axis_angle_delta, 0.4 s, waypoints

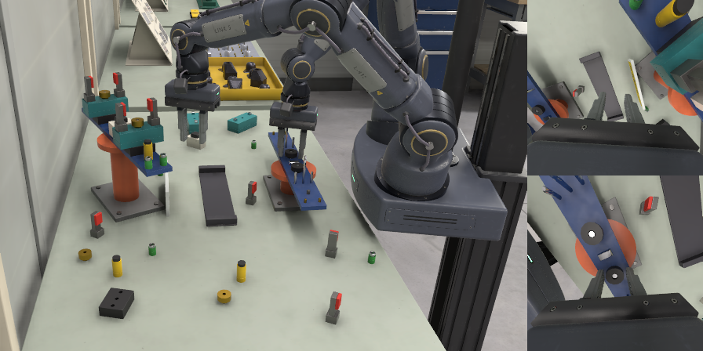R 335 -3 947, 0 -1 -100, 100 -10 0, 40. L 552 141 1032, 0 0 -100, 99 -15 0, 33. Base. Camera 305 1297 1536, 7 -89 -45, -99 -10 4

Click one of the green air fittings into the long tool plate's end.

right position: 0.0 0.0 0.0; rotation: 0.00 0.01 1.00 53.8
left position: 0.0 0.0 0.0; rotation: 0.98 0.19 -0.01 0.1
base: 0.0 0.0 0.0
